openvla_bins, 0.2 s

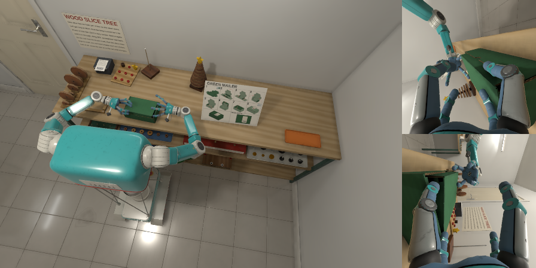R -315 -194 1470, -97 -23 1, 21 -92 -33, 126, tips 0 -72 123, 73 0 123, 0 73 123, -73 0 124. L -499 -178 1467, 91 33 25, -41 79 45, 67, tips 0 42 123, 38 0 123, 0 -38 123, -38 0 123. Base. Camera 2176, 5 -44 -90

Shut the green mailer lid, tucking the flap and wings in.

128 128 128 128 128 128 255 128 128 128 128 128 128 128 128 128 128 128 128 130 137 128 122 101 134 146 128 130 128 134 128 128 128 122 128 121 128 128 128 128 128
